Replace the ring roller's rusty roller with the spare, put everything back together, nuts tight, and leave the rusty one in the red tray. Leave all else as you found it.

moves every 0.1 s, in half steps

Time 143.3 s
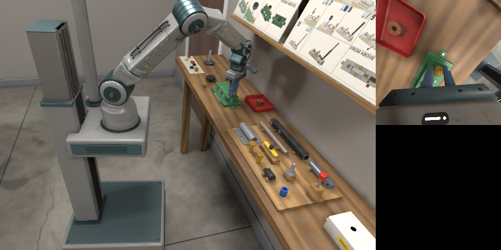C536 R562658532500600501435501424024e503559481

R500500500498620499500
R500498500498620499500
R500498500498620499500
R500498500496620499500
R500498500498620499500
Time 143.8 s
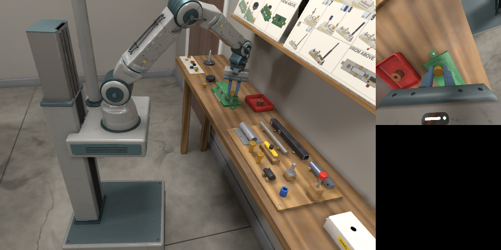C536 R562658532500600501404500529024e499555490

R500498500498620499500
R500498500498620499500
R500498500498620499500
R500498500498620499500
R500498500496620499500
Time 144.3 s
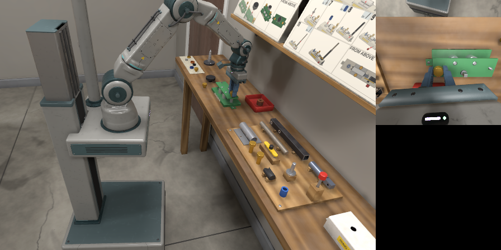C536 R562659531500600501477499597024e495554497

R500498500496620499500
R500498500496620499500
R500498500498620499500
R500498500498620499500
R500498500498620499500
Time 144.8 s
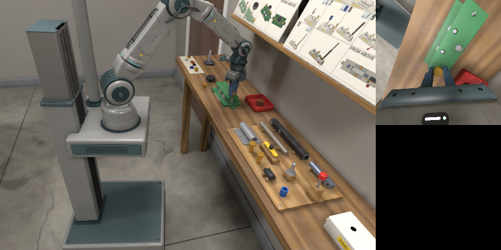C536 R562659531500600501572499569024e492553505

R500498500498620499500
R499498502497620501500
R499498502497620501500
R499498502497620501500
R499498502498620499500
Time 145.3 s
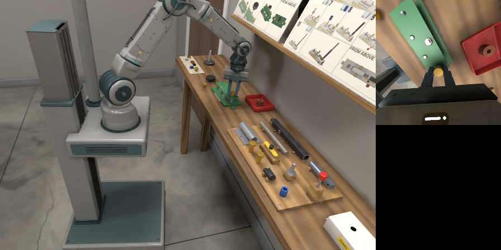C536 R562659531500600501596500472024e489554513

R499498502498618499500
R499498502498620499500
R499498502498614499500
R499498502498576499500
hold
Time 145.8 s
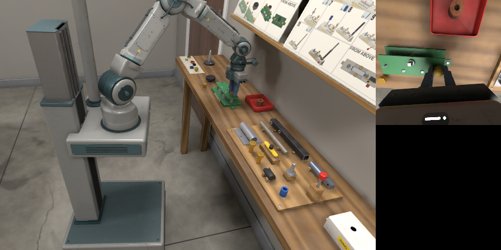C536 R563659531500600500536500407024e486556521

hold
hold
R497498501500502500511
hold
hold
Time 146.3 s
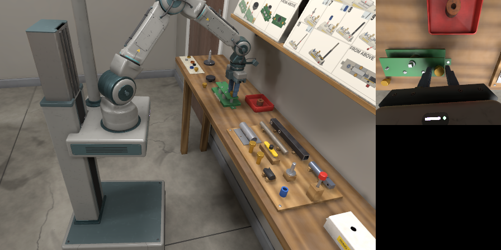C536 R562658532501600500533500406035e486556521

hold
R498492499499496502500
R498476499499492502500
R496468507500468500500
R488474517502432501500
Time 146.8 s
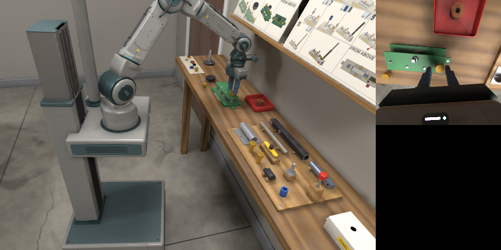C536 R562654533500600500547500411035e485555520

R479484527502402501500
R476492530502392501500
R474496534500392500503
R476500534500392500500
R474500534500392500500
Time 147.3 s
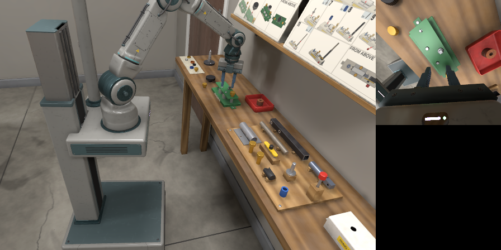C536 R556653541500600500599500485038e483551516

R475500532501392503500
R474498534501392503500
R476500534501392503500
R474500534502392501500
R474500534502392501500
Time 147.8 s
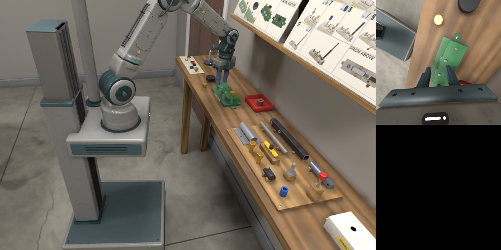C536 R549652549500600500571500571038e483550512

R474500534500392500500
R476500534500392500500
R476502534502392501500
R475502532501392503500
R475504532499392502503
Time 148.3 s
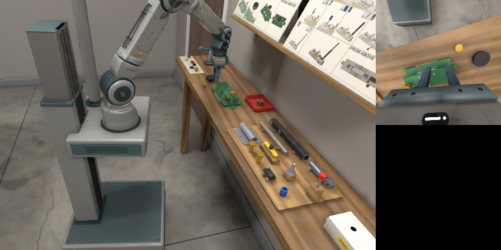C536 R543653558500600500484500599038e484550510

R474504534500392500500
R476506534502392501500
R475508532501392503500
R477512532499392502500
R477514532500392500500
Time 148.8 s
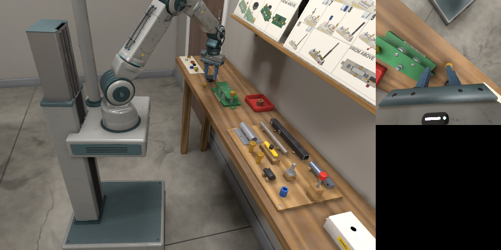C536 R537655567500600500411500545041e487551509

R477516532500392500500
R478520529501392503500
R481526525501392503500
R485532520501392503500
R489532513500402500500
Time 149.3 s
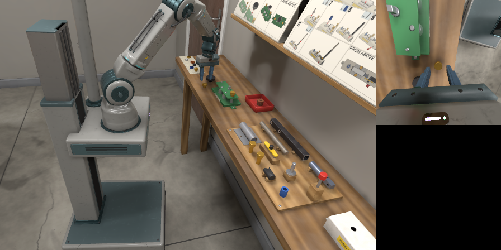C536 R532661573499600500411500454041e494556509

R494530506500418500500
R497522503500444500500
R499510502500472500500
R500502500
hold
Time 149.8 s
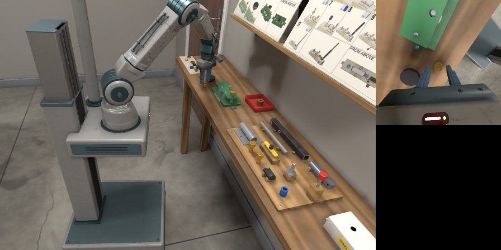C536 R532665574500600500431500427041e498559509

R501500498
hold
hold
R503510499
R505520497
R503528499
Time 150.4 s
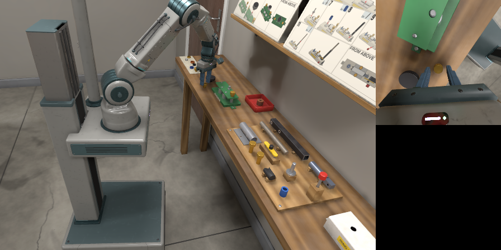C536 R533667574500600500431500427041e499560509

R500524500
R498516499
hold
hold
R500500500500498500473
hold
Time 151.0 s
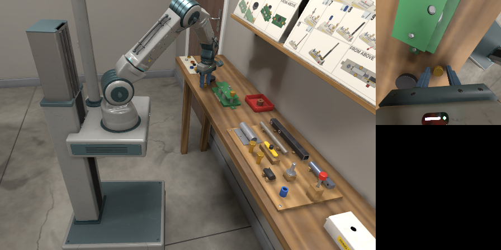C536 R532670574500600500431500427041e500561510

hold
hold
hold
hold
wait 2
R502480501502482501500
